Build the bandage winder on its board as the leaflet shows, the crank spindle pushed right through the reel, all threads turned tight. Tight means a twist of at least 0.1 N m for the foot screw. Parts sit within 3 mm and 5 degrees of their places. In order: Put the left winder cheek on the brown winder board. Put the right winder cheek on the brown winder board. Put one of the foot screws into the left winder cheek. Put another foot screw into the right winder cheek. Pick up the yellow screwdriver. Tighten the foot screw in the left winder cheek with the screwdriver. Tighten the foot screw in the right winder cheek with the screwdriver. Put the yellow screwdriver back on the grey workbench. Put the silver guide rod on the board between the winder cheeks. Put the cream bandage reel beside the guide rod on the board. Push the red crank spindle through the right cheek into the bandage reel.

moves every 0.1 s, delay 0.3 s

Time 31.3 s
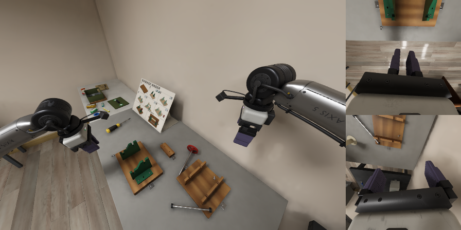C538 R559574319500600501550499587094e589542243 L418598324513599510547503412018e351581272 E529537

L485561524498503504500
L486559523498503504500
L487557522498502504500
L489549519499502503500
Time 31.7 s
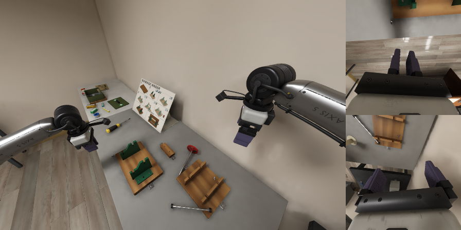C538 R559574319500600501550499587094e589542243 L407619335505600503541501409018e352581273 E529537

L491537514499502502500
L494523509500501502500
L497510504
hold
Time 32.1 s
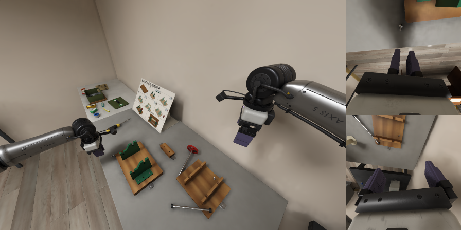C538 R559574319500600501550499587094e589542243 L403640344501600500538499407018e355580279 E529537

hold
hold
L508504503
L516509506
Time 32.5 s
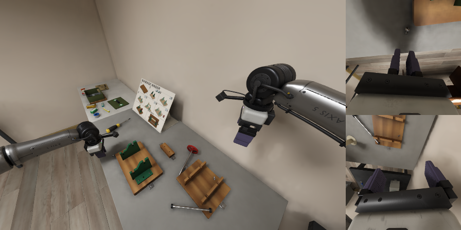C538 R559574319500600501550499587094e589542243 L401644345500600500537500407018e356580280 E529537

L518512507
L514512506
L509513504
L505514502e505498508
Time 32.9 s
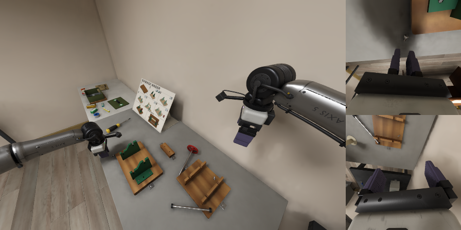C538 R559574319500600501550499587094e589542243 L407647347500600500537500407018e359580284 E529537

L503514501e504498506
L503512501500500500497e503499505
L501508501e502501503
L500503500e500500501
